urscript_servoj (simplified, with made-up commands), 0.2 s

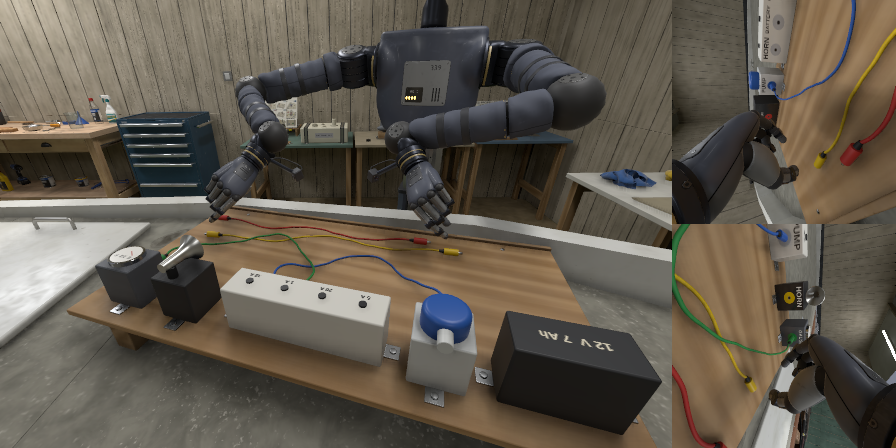R joints 67 63 -87 108 17 -66 33, 584 -390 75, 22 -65 -73, 95 31 1, 25, tips 15 19 125, 15 74 126, 6 44 74, -10 40 66, -22 39 60. L joints 80 14 -106 106 36 -115 75, 489 108 75, 2 69 -73, -100 2 0, 25, tips 15 -19 125, 15 -75 125, 7 -43 74, -10 -40 66, -21 -39 60. Torso joints 856. Camera 1082 104 374, -82 -33 -46, -36 93 -2
right: servoj([1.1657, 1.0989, -1.5235, 1.8786, 0.2967, -1.1553, 0.5806])
right: rq_move(188)
right: set_thumb([0.015, 0.019, 0.125])
right: set_index([0.015, 0.074, 0.126])
right: set_middle([0.006, 0.044, 0.074])
right: set_ring([-0.010, 0.040, 0.066])
right: set_little([-0.022, 0.039, 0.060])
left: servoj([1.3921, 0.2503, -1.8417, 1.8535, 0.6319, -2.0117, 1.3036])
left: rq_move(190)
left: set_thumb([0.015, -0.019, 0.125])
left: set_index([0.015, -0.075, 0.125])
left: set_middle([0.007, -0.043, 0.074])
left: set_ring([-0.010, -0.040, 0.066])
left: set_little([-0.021, -0.039, 0.060])
set_torso([0.856])

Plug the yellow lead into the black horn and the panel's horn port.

right: servoj([1.1515, 1.1192, -1.5235, 1.8846, 0.2820, -1.1628, 0.6124])
right: rq_move(190)
right: set_thumb([0.016, 0.019, 0.125])
right: set_index([0.015, 0.075, 0.126])
right: set_middle([0.006, 0.043, 0.073])
right: set_little([-0.021, 0.039, 0.060])
left: servoj([1.4528, 0.2167, -1.9265, 1.8556, 0.7475, -2.0041, 1.4498])
left: rq_move(189)
left: set_middle([0.007, -0.044, 0.073])
